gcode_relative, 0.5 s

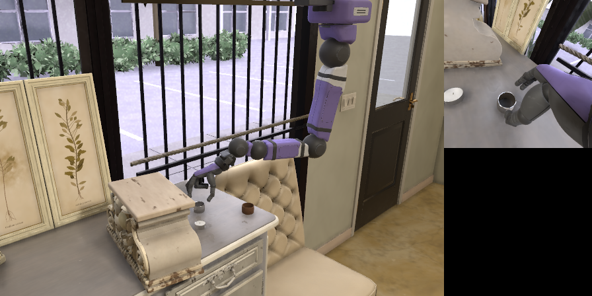R 504 -213 50, 38 16 -91, 58 -81 9, 60, tips 15 11 122, 23 85 123, 6 85 123, -9 31 79, -18 32 70. Base. Camera 1373 820 703, -65 -68 -32, -72 69 0

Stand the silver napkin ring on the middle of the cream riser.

G91 G1 X11.6 Y7.0 Z-23.2 A0.0 B0.0 C0.0 S60.1
M100 (thumb) 0.1 -5.2 0.4
M100 (index) 0.0 -1.2 0.0
M100 (middle) 0.0 0.8 -0.1
